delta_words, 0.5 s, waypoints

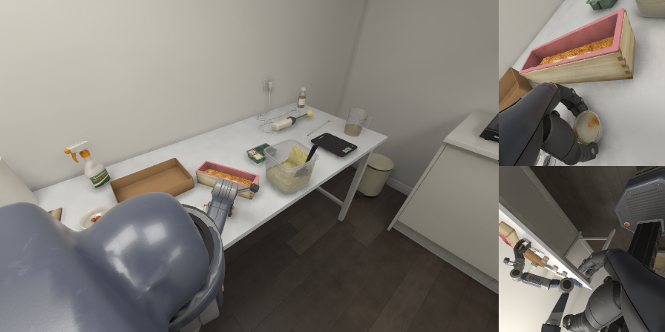R 410 504 66, -84 -34 43, -30 94 16, 71, tips 15 4 125, 23 90 126, 6 90 125, -10 40 66, -21 39 59. L -88 660 577, 0 100 0, 25 0 -97, 50, tips 15 -13 124, 24 -77 125, 7 -77 125, -10 -40 66, -21 -39 59. Camera 676, 0 61 79, 100 0 0

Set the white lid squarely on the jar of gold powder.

R left 2 down 1 away 5 open 1t500500500i500500500m500500500r500500500l500500500 L up 6 near 1 close 17t501481497i499509499m499509498r500500495l501500496
